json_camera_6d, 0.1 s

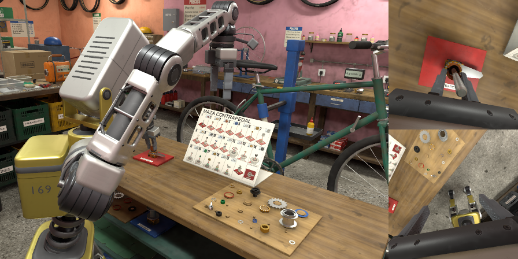R 74 -111 892, -3 95 31, 23 30 -92, 110. L -220 91 1624, 11 85 52, 85 19 -50, 29. Base. Camera 661, 3 -95 -31
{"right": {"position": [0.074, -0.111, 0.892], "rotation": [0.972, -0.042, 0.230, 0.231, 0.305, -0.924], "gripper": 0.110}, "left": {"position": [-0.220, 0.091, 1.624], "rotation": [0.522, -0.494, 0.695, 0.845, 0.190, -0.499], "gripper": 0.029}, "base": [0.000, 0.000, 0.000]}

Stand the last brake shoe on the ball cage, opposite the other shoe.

{"right": {"position": [0.074, -0.111, 0.892], "rotation": [0.972, -0.042, 0.230, 0.231, 0.305, -0.924], "gripper": 0.110}, "left": {"position": [-0.220, 0.095, 1.625], "rotation": [0.522, -0.494, 0.695, 0.845, 0.190, -0.499], "gripper": 0.000}, "base": [0.000, 0.000, 0.000]}
